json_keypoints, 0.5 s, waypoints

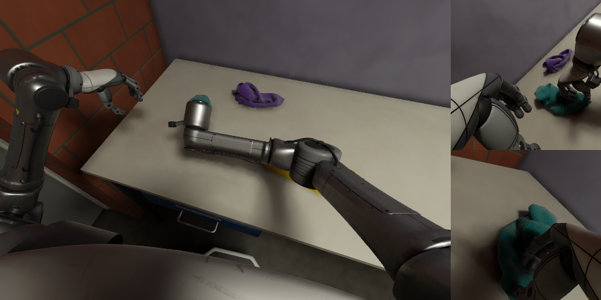R 604 223 839, 2 1 -100, 97 25 2, 32, tips 15 28 133, 25 76 135, 6 77 135, -12 75 131. L 504 401 1037, 19 -9 -98, -90 39 -21, 49, tips 13 -18 134, 25 -83 135, 7 -83 136, -11 -84 131. Base. Head 12 55. Camera 124 18 1437, 56 12 -82, 21 -98 0
{"right": {"points": [601.6, 221.7, 958.7, 578.8, 216.3, 838.2, 629.1, 229.1, 839.3], "thumb": [15.0, 28.4, 133.3], "index": [24.7, 76.5, 134.9], "middle": [6.5, 76.7, 134.8], "ring": [-11.7, 74.8, 131.5]}, "left": {"points": [481.5, 411.7, 1154.4, 473.3, 414.8, 1029.8, 535.0, 387.9, 1044.1], "thumb": [13.3, -18.3, 133.7], "index": [25.0, -83.5, 135.2], "middle": [6.7, -83.2, 135.5], "ring": [-11.4, -84.2, 130.9]}, "base": [0.0, 0.0, 0.000], "head": [0.208, 0.961]}

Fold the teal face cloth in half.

{"right": {"points": [604.4, 222.9, 956.9, 596.5, 220.9, 836.8, 615.9, 225.8, 837.1], "thumb": [18.2, 59.0, 123.1], "index": [22.9, 55.6, 129.4], "middle": [6.5, 63.2, 131.7], "ring": [-11.6, 66.8, 131.4]}, "left": {"points": [481.8, 411.8, 1154.2, 473.6, 414.8, 1029.7, 535.1, 388.0, 1043.9], "thumb": [13.6, -18.8, 133.7], "middle": [6.7, -82.8, 135.5], "ring": [-11.4, -84.0, 131.0]}, "base": [0.0, 0.1, 0.000], "head": [0.206, 0.961]}
